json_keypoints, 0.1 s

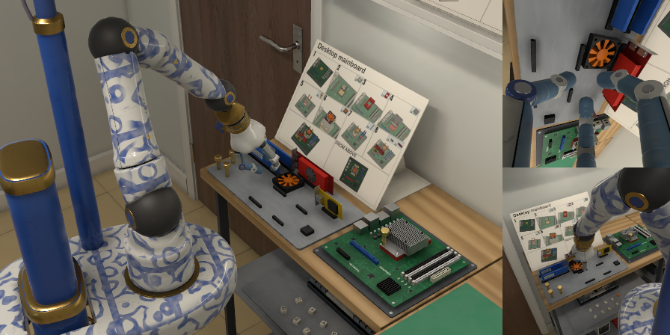R 397 251 102, 44 4 -90, 90 -5 44, 27, tips 0 -22 147, 19 11 146, -19 11 146. Base. Camera -156 -1246 1212, 27 77 -57, 94 -35 -4
{"arm": {"points": [344.0, 246.9, 209.7, 375.3, 252.5, 91.6, 417.9, 250.3, 112.4], "thumb": [0.0, -21.5, 146.7], "index": [18.8, 10.9, 146.2], "middle": [-19.0, 10.9, 146.4]}, "base": [0.0, 0.0, 0.000]}

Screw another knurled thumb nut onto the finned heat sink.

{"arm": {"points": [342.2, 284.6, 216.9, 353.2, 291.8, 95.3, 398.8, 291.5, 108.7], "thumb": [0.0, -21.0, 146.6], "index": [19.0, 10.7, 146.1], "middle": [-19.1, 10.9, 146.3]}}
